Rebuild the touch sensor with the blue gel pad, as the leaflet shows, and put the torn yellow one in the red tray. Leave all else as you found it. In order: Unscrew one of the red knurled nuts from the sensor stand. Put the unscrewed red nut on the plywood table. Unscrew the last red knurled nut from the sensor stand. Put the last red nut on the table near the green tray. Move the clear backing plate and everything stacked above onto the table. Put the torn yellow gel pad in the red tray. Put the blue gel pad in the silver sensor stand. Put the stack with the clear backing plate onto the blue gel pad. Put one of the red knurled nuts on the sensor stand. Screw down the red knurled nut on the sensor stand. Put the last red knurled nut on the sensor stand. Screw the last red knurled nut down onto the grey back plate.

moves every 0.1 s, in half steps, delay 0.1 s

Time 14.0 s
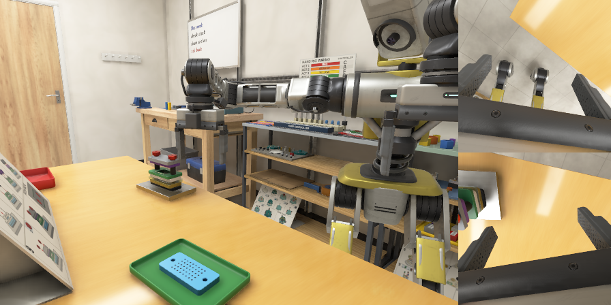C512 R486543419500600500591500458110e501503488 L576530342500600500409500542110e647488344

hold
B499500497
B498500491
B496500482
B493500472
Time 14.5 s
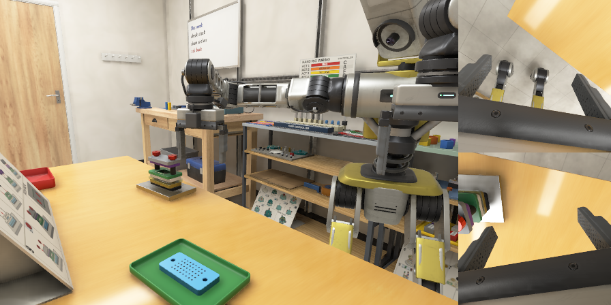C512 R485543422500600500590500457110e502503489 L574530343500600500410500543110e646488344

R500500502 B491500462
B489501454
R500500502 L498500501 B488501447
B486501441
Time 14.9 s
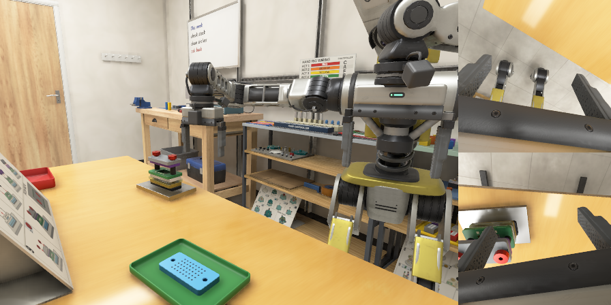C512 R485543443500600500584500446110e509503506 L564530354500600500416500554110e636488345

R500500502 B485501434
B483501429
B482501425
B482501422
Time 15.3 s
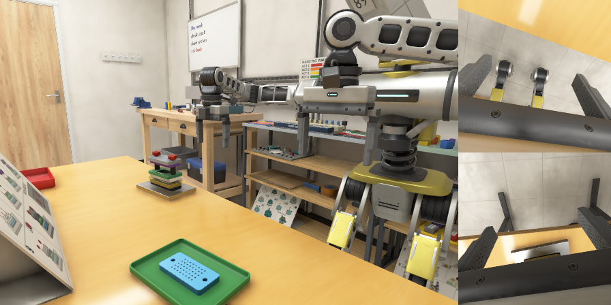C512 R491543478500600500571500430110e526503534 L550530375500600500429500570110e619488351

L500500502 B482501420
R500500500 B481501420
B481502420
B482502421
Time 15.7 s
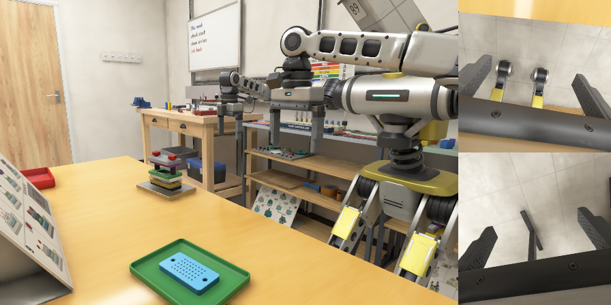C512 R506543517500600500552500415110e554503562 L539530403500600500448500585110e600488363

B482501424
B483501428
B484501432
B486501438
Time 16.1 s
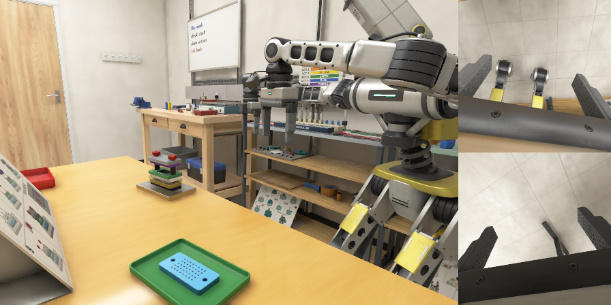C512 R530543549500600500531500405110e587503582 L535530431500600500468500595110e586488378

L499500498 B487501445
B489500452
R500500498 L500500498 B491500459
B493500468
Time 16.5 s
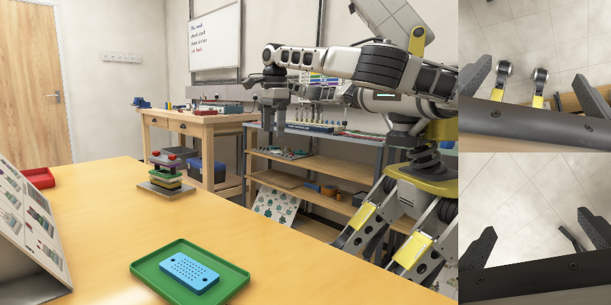C512 R550543568500600500516500401110e614503592 L536530450500600500484500599110e577488391

R499500498 L500500498 B494500478
B496500487
R498500500 L500500498 B499500494
B502500492
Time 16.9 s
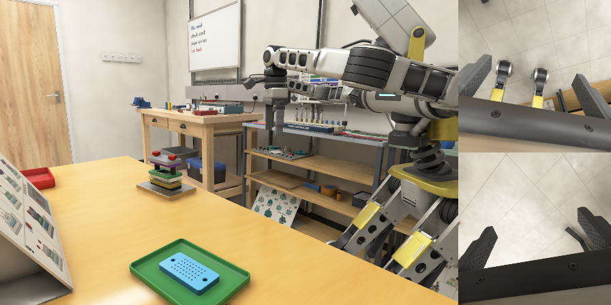C512 R558543574500600500510500400110e625503595 L537530457500600500490500600110e574488396

B504500482
L500500502 B506500469
B508500458
R502500500 L500500502 B510500448
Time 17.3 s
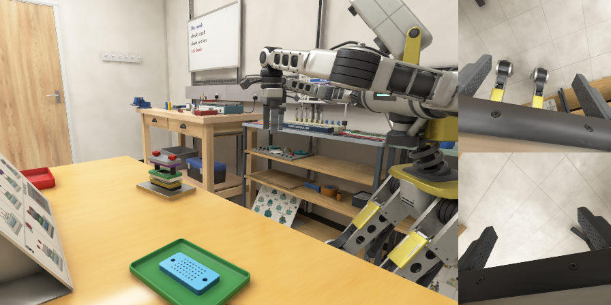C512 R564543580500600500503500400110e631503596 L535530465500600500497500600110e569488400

R502500500 L500500502 B512499440
B513499433
B514499428
B515499424
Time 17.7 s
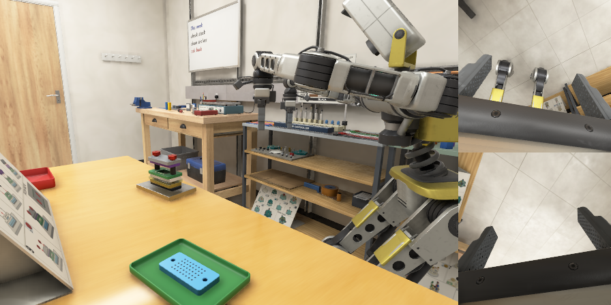C512 R581543595500600500484500401110e649503598 L531530487500600500516500599110e554488416

R502500500 B515499423
B515499423
B515499425
B514499430
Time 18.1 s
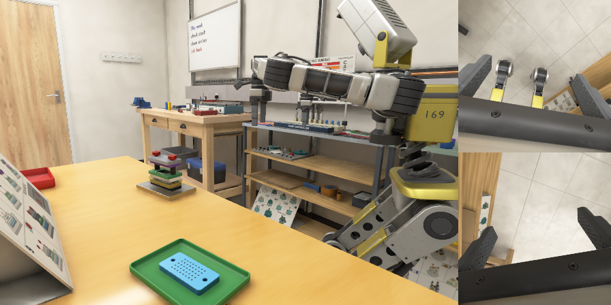C512 R607543608500600500461500408110e673503595 L533530515500600500538500592110e538488441

B513499436
B511499443
R498500500 B509500451
B507500461
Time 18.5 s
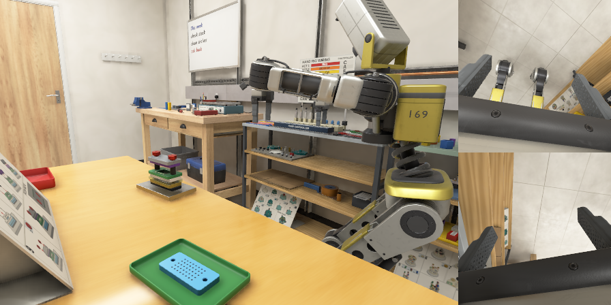C512 R629543614500600500445500417110e693503589 L539530537500600500555500583110e530488465

R498500500 B505500473
B503500485
R498500500 L499500498 B502500496
B505500506
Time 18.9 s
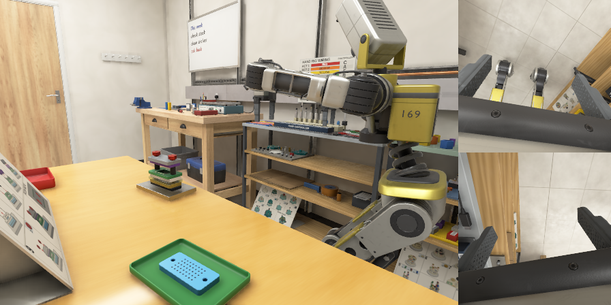C512 R637543615500600500439500421110e701503584 L542530545500600500561500579110e528488475

B510500515
B516500523
R498500501 L498502500 B523500530
B529501538
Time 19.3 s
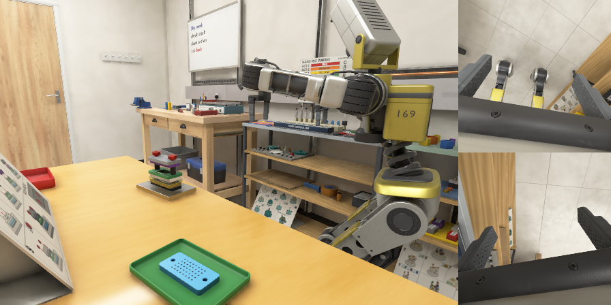C512 R626543618500600500443500418110e693503590 L534530543500600500557500582110e524488473

B533502546
R498500500 B538502553
R498500500 B542502559
L498500500 B547503564
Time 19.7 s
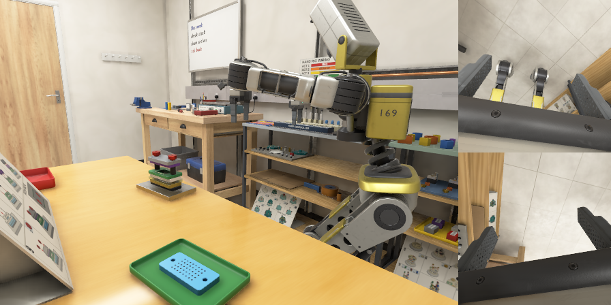C512 R591543624500600500456500410110e664503605 L512530536500600500544500590110e513488466

R498500500 B550503569
B553504574
B555504577
B557504579
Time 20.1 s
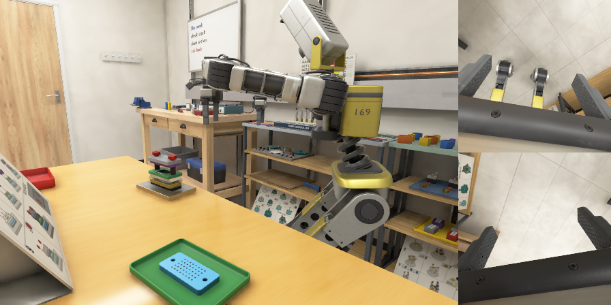C512 R540543623500600500476500403110e617503620 L482530520500600500524500597110e499488452

B558504581
B559505582
B559505582
B558504581
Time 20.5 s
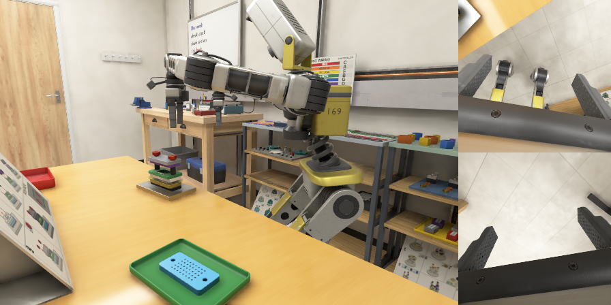C512 R483543609500600500501500400110e560503624 L453530494500600500499500600110e486488433

B557504579
B555504577
B552504573
B549503569
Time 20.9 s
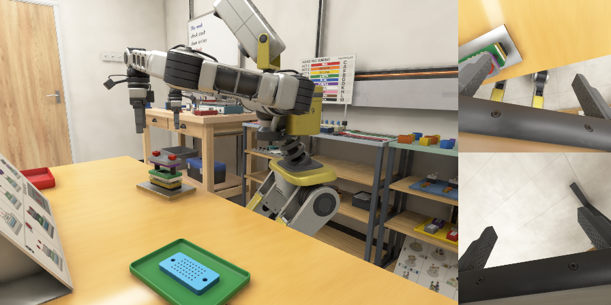C512 R434543582500600500525500403110e504503615 L431530463500600500475500597110e478488411

B546502564
B542502558
B537502551
B532502545
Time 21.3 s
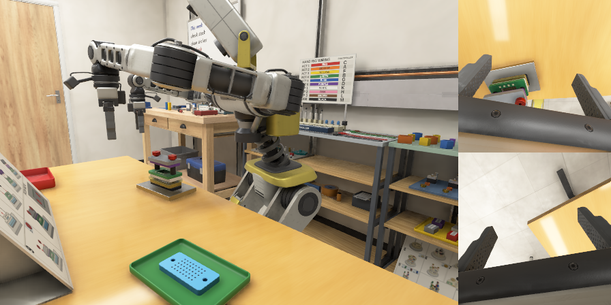C512 R400543553500600500542500409110e461503597 L420530436500600500457500590110e475488393

B527501538
L500500502 B522500530
R501500502 B516500522
B509500513
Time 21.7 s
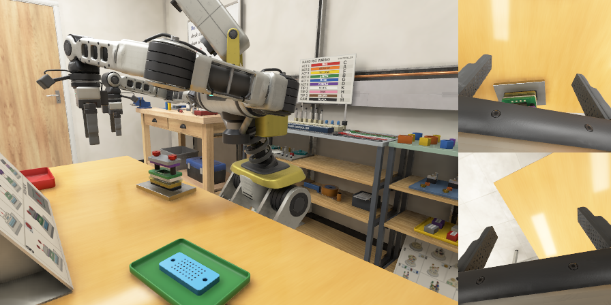C512 R384543533500600500552500415110e437503583 L416530419500600500448500585110e476488382

R503498503 B504500505
hold
R500500502 L500500502
hold
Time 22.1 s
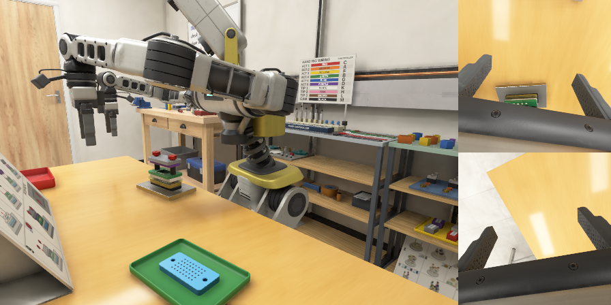C512 R382543531500600500553500415110e433503580 L416530417500600500447500585110e476488379

hold
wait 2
R502500500500502500500
R504502501498504500500
R504504501498504500500
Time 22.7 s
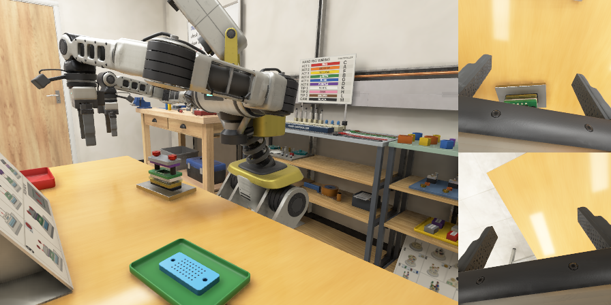C512 R382543531500600500552500415110e433503580 L416530417500600500447500585110e476488380

R506504499497506497500
R509504498497508497500
R509506498497510497500
R511508496495510497500e507518504 Le500498500
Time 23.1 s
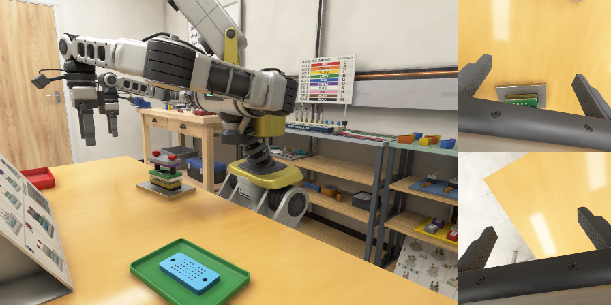C512 R384544531501600497548497412110e434504581 L416530417500600500447500585110e476488380

R513510495493510496500e509524504
R512510491493512496500e509524504
R515512487491512494500e506522501
R517512481489512493500e504526499
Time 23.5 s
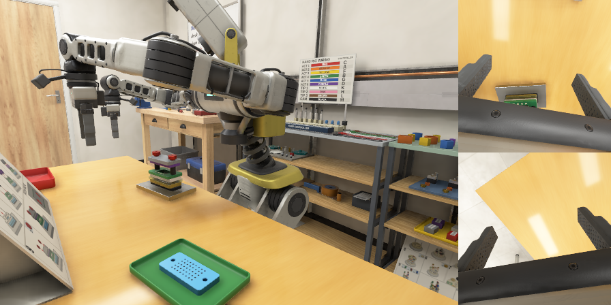C512 R386546529504600492540491409110e435508581 L416530417500600500447500585110e476488380

R519514478489512493500e506530499
R519514472490512491500e501530496
R520514466490510491500e496532491
R520512459488510491500e494532488
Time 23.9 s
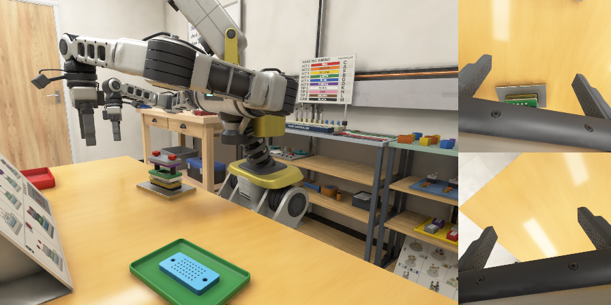C512 R390549524509598483531481407110e436514581 L416530417500600500447500585110e476488380

R521510454486508491500e491536484
R522508448486506489500e488538481
R526506442488504489500e483536476
R527502436488502491500e482534473
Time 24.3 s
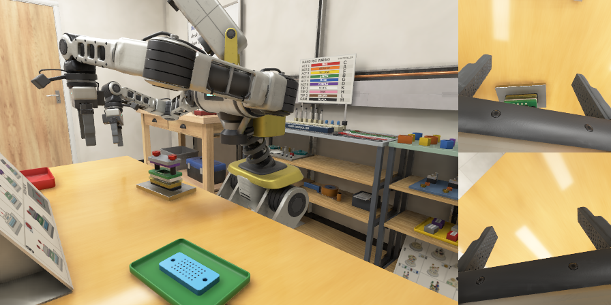C512 R395551513515595473524471407110e434522578 L416530417500600500447500585110e476488380

R528498433488500491500e477532468
R529492429490498490500e472530463
R531488427492496490500e468524460
R533484428492494492500e467518457
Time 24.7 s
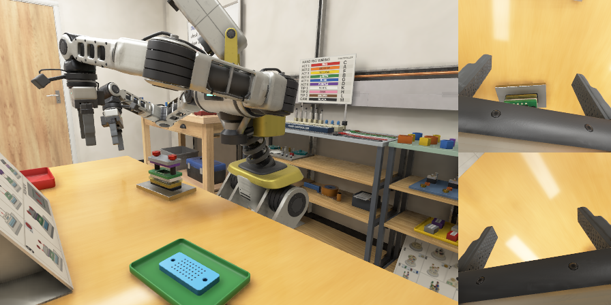C512 R401550498522592467522462410110e429529571 L415530417500600500447500585110e476487380

R535482428493494494500e465514455
R539478431497492495500e462508452
R540476433499490498500e460500450
R541474440500488500500e462492450
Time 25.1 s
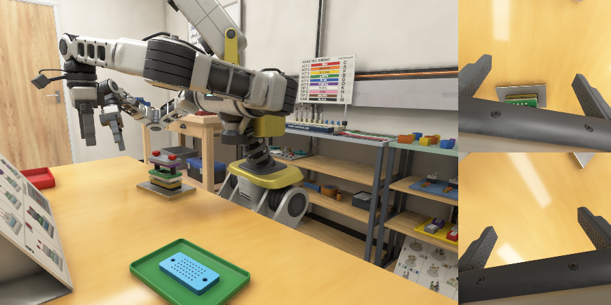C512 R410546482528590465525459413110e421532561 L416530417500600500447500585110e476488380

R541474446502488500500e462486450
R542474452503488503500e464480451
R541476456507490506500e464474451
R539478464509490506500e466468451
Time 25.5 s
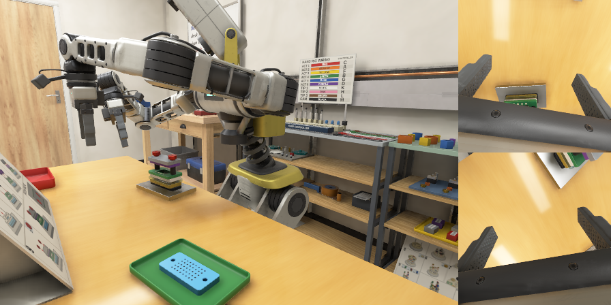C512 R419540471529591471534462414110e412529549 L415530417500600500447500585110e476488380

R538480470508490508500e471466456
R534482475510492510500e473460455
R531484481510492510500e477458458
R527488488511494513500e481456467
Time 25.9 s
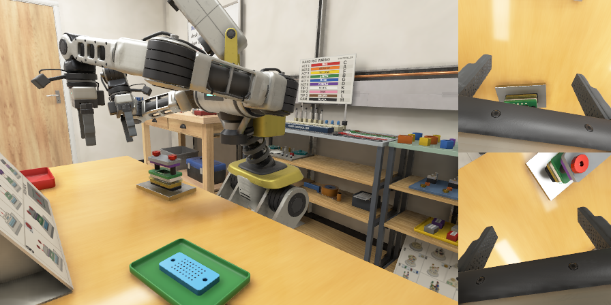C512 R427536464524595480542471414110e405521539 L416530417500600500447500585110e476487380

R525490491511496513500e484456470
R520490494511496513500e487458468
R515492495511496513500e488462473
R513494499509498512500e493460476
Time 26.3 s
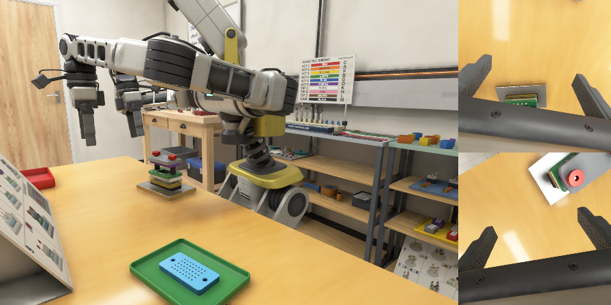C512 R431534463515598489547484413110e402511531 L416530417500600500447500585110e476488380

R510494502509500512500e496460481
R508496502507500512500e498464483 Le500504498
R506498501506500510500e497472485
R503498503506500508500
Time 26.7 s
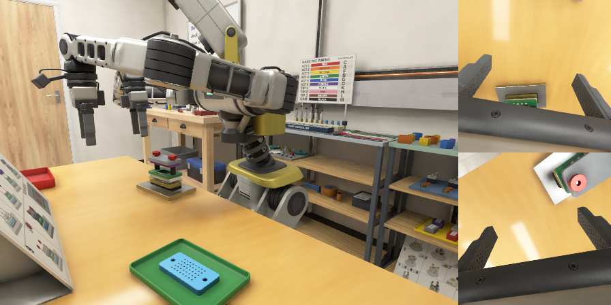C512 R434533463505600496549494413110e400503526 L416530417500600500447500585110e476487379

R503496503504500507500e501478488
R501500502505500505500
R500498502503500503500
hold
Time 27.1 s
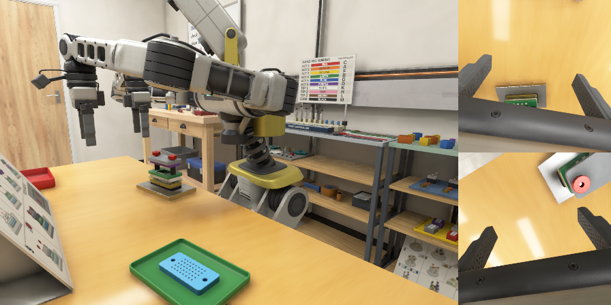C512 R434533463501600500549500413110e400499524 L416530417500600500447500585110e476488380

R500500500500500502500
hold
hold
R512500491e499480494 L513502489500504500496
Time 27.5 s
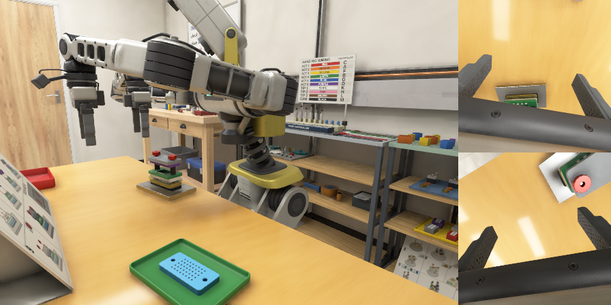C512 R434533463500600500549500413110e400499524 L416530417500600500447500585110e476488380

R526500477e502464474 L529504474500510500486
R542498460e502468447 L548504454500516500500
R553498449 L561506442500520500489
R560500446 L569508434500524500500
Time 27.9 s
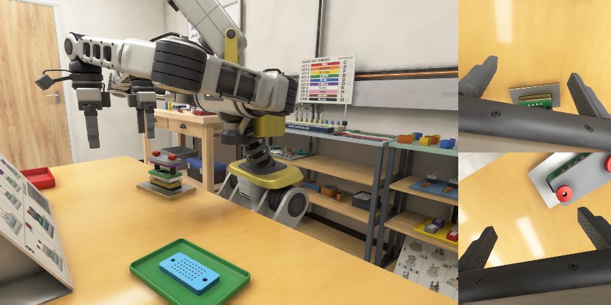C512 R442533456500600500549500413110e401492513 L425531408499600500456500590085e484490370

R557500448 L574510429500526498488
R544500461 L576510427500526498500
R529500474 L576508429500524498491
R513500487499500498500 L571508432500524500500
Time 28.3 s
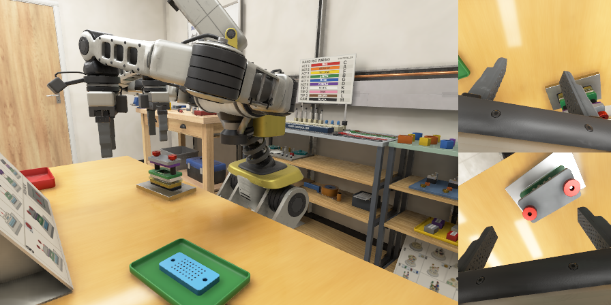C512 R451533447500600501549501413110e403490500 L439533394500600500472500596064e498492360

L563508439500522500496e577506470
L548506454499516498500
L531504470499510498500
L516502485
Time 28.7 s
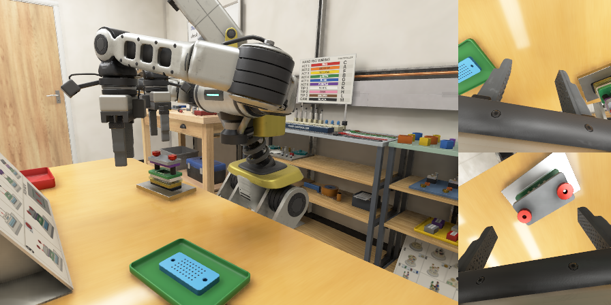C512 R453533446501600500549500413110e404490498 L451534383500600500486500599060e514494353

L505500495500502500500
hold
hold
R498504501500506500489
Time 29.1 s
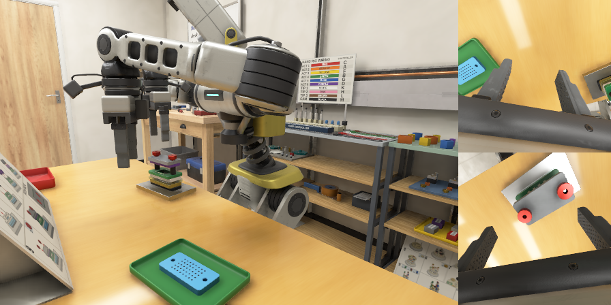C512 R452533446501600500549500413110e404490498 L453534382500600500488500599060e517495352

R495508505500512500462
R492514508500518500500
R490520510500524500469
R488522509500528500500
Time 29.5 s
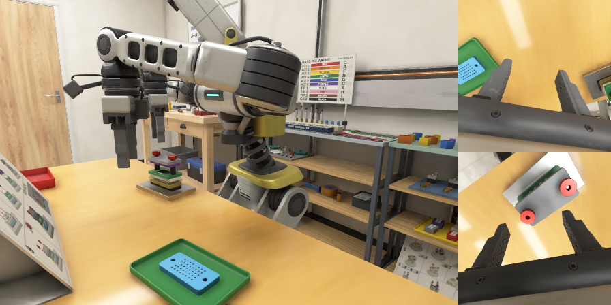C512 R451535448500600500539500408057e403491500 L453534382500600500488500599060e517495352

R488524509500528500495
R490530508500520502500
R495536505
R498534501500502500500
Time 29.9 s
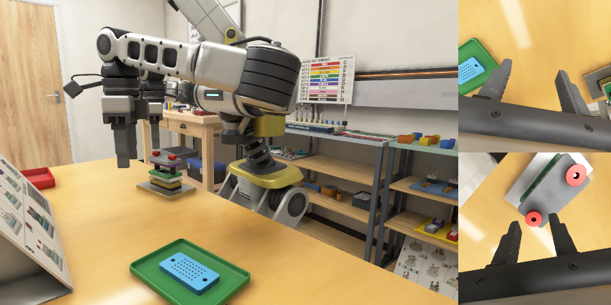C512 R449542449500600500523500403038e402495504 L453534382500600500488500599060e517495352

R500528502
R500516500
R500506500500496500462
R500500500500474500500
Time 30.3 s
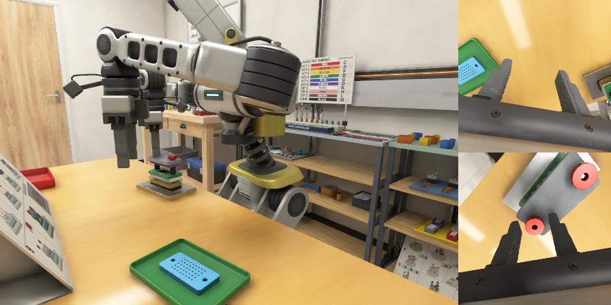C512 R449546450500600500523500403038e401497504 L453534382500600500488500599060e517495352

R500500500500446500500
R500500500500422500500
R500500500500406500500
R500500500500398500500
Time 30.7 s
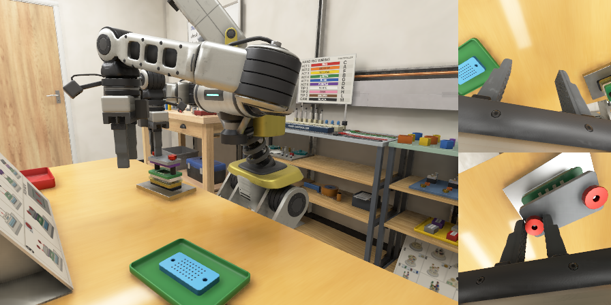C512 R449546450500600500570500429023e401499504 L453534382500600500488500599060e517495352

R500500500500398500500
R500500500500398500500
R500500500500398500500
R500500500500398500500e500500500
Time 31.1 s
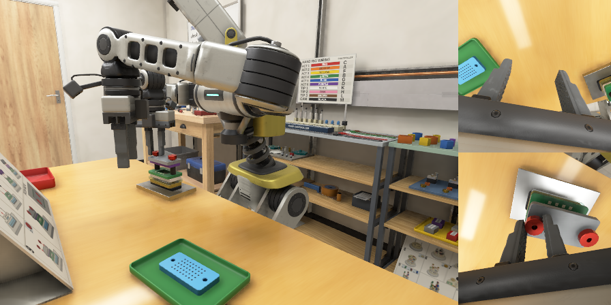C512 R449546449500600500599500489023e401501503 L453534382500600500488500599060e517495352

R500500500500398500500
R500500500500398500500
R500500500500398500500
R500500500500398500500
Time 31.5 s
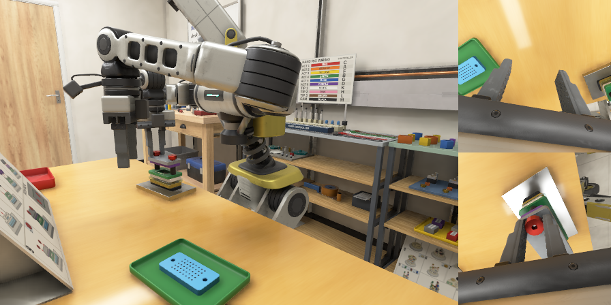C512 R449546450500600500579500561023e402502503 L453534382500600500488500599060e517495352

R500500500500398500500
R498500500500398500500
R498500500500398500500
R498500500500400500500
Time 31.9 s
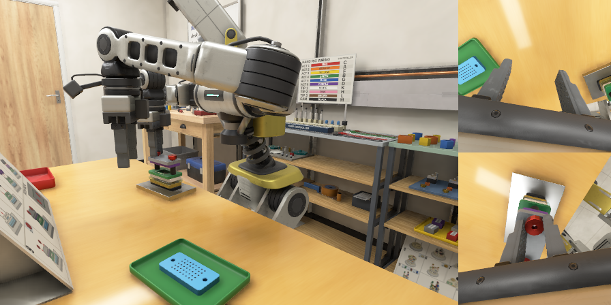C512 R449546450500600500515500599023e402504503 L453534382500600500488500599060e517495352

R498500500500400500500e500500500
R498500500500398500500e497478505
R498500500500398500500e499472506
R498500500500398500500
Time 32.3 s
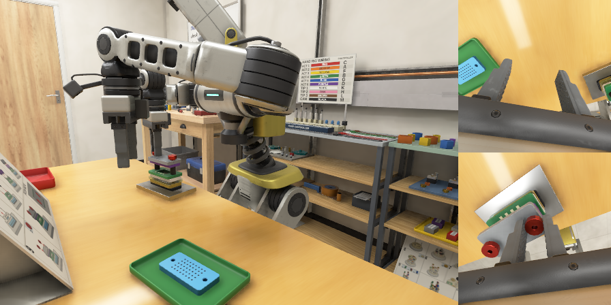C512 R449546450500600500442500581023e402503503 L453534382500600500488500599060e517495352

R498500500500398500500
R498500500498398500500
R500500498498398500500
R500500498500398500500
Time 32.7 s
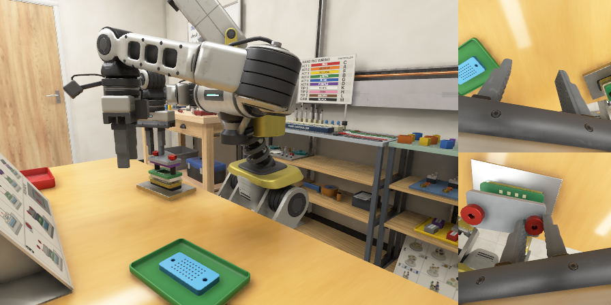C512 R449546450500600500402500518023e402503503 L453534382500600500488500599060e517495352

R500500498500402500500
R500500498500414500500
R500500498500432500500e497500503
R500500498500460500500
